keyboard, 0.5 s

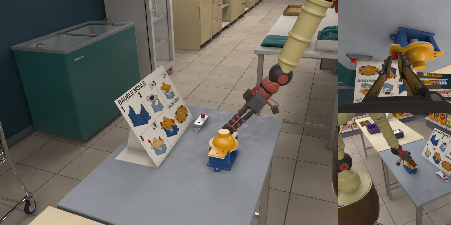R 202 639 1132, -61 78 12, -19 0 -98, 18. Camera 746, -3 45 89, 100 6 0

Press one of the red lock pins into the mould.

> d1 f6 s1 x8
